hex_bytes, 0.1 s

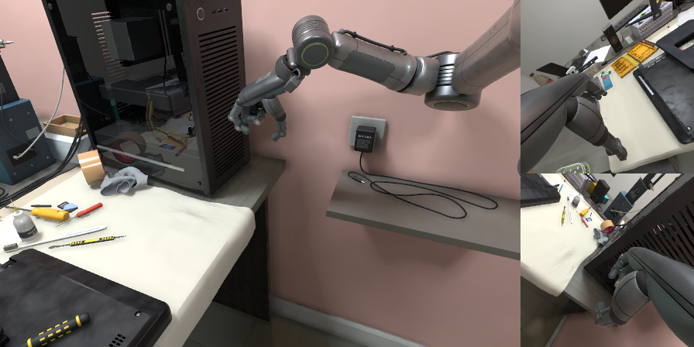R -13 327 704, 2 99 15, -94 -3 34, 36, tips 19 17 140, 19 89 132, 7 52 88, -12 48 79, -26 47 71. L -499 255 -182, 0 100 0, 94 0 -33, 114, tips 18 13 147, 25 -124 148, 5 -124 149, -15 -125 145, -33 -123 122. Camera 522, -2 52 85, 100 3 0

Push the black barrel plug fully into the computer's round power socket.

7B076789A7F279F7EFC748098277F08077D9802800800800800800800800800800800800800800800800000800800800800800800800800800800800800800800800
